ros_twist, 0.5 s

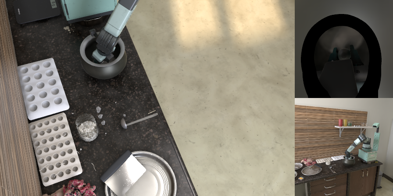R 335 -31 29, -27 -15 -95, 50 -87 0, 39. Camera 1192 -155 1204, -45 19 -87, 34 94 4

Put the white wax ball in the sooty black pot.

twist: {linear: {x: 0.000, y: 0.000, z: -0.011}, angular: {x: 0.00, y: 0.00, z: 0.00}}
gripper: {position: 0.029}
